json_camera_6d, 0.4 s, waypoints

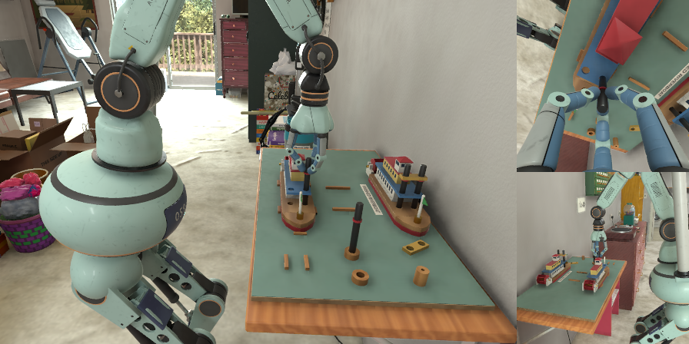R 118 -13 783, -1 91 42, 100 3 -4, 8, tips 0 -13 146, 11 6 146, -10 5 146. Base. Camera 451, 1 -91 -42
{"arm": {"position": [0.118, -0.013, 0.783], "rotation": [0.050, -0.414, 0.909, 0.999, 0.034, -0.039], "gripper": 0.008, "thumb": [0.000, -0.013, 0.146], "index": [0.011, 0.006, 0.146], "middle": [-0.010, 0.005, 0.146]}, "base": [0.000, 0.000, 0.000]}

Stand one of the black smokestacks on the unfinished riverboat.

{"arm": {"position": [0.118, -0.008, 0.785], "rotation": [0.041, -0.414, 0.910, 0.999, 0.040, -0.027], "gripper": 0.000, "thumb": [0.000, -0.002, 0.140], "index": [-0.004, -0.002, 0.137], "middle": [0.006, -0.003, 0.137]}, "base": [0.000, 0.000, 0.000]}
